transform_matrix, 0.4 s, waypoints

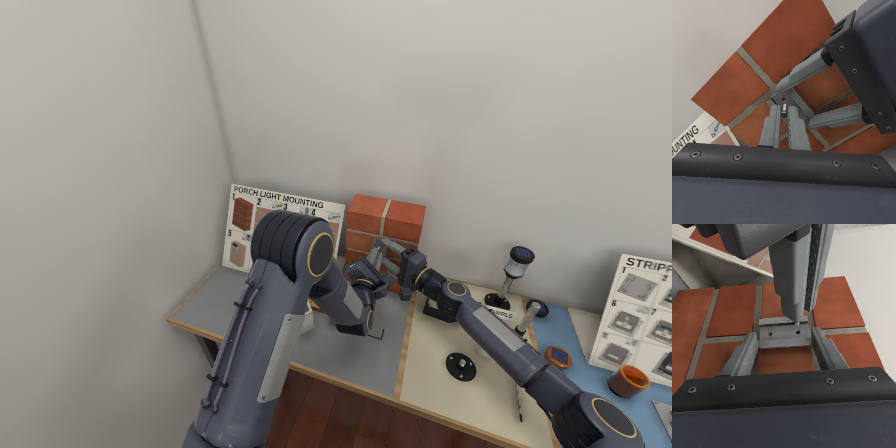R 696 100 183, 52 85 0, -1 1 100, 63. L 656 120 201, 100 0 -1, 0 -70 -71, 8. Base. Camera 56 29 746, 76 27 -59, 33 -94 0
right matrix: -0.855 -0.007 0.519 0.696 0.519 0.005 0.855 0.100 -0.008 1.000 -0.001 0.183; gripper: 0.063
left matrix: 0.008 -0.004 1.000 0.656 -0.710 -0.705 0.003 0.120 0.705 -0.710 -0.008 0.201; gripper: 0.008
base: 0.000 0.000 0.000

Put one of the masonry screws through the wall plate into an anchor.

right matrix: -0.853 -0.004 0.522 0.697 0.522 0.005 0.853 0.100 -0.006 1.000 -0.002 0.183; gripper: 0.053
left matrix: 0.002 0.001 1.000 0.665 -0.712 -0.703 0.003 0.121 0.703 -0.712 -0.001 0.203; gripper: 0.000
